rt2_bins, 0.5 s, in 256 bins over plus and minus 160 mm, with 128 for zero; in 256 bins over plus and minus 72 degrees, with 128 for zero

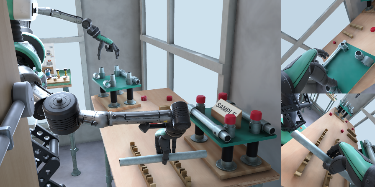R 486 -462 75, 1 0 -100, 4 100 0, 18, tips 17 31 124, 20 64 125, 4 63 125, -13 63 122, -27 60 109. L 464 349 282, 0 1 -100, -99 16 0, 87, tips 15 4 124, 24 -98 125, 6 -98 125, -10 -41 66, -21 -39 59. Base. Camera 195 -1189 566, 27 91 -32, 95 -30 -3

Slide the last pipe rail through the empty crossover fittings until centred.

0 126 163 196 128 128 115 245 127 128 128 128 128 128 128 128 128 128 127 128 128 128 128 128 128 128 128 128 128 21 128 128 128 128 128 128 128 128 128 128 128 128 128 128 128 128 128 128
